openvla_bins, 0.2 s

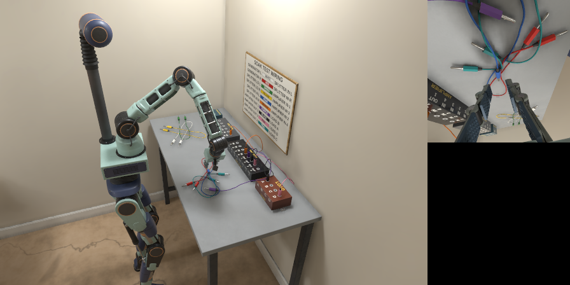R -18 119 1680, -15 40 90, -95 19 -24, 33. Base. Camera 1098, 0 -84 -54

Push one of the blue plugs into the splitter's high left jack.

128 136 132 129 129 133 61 128 128 128
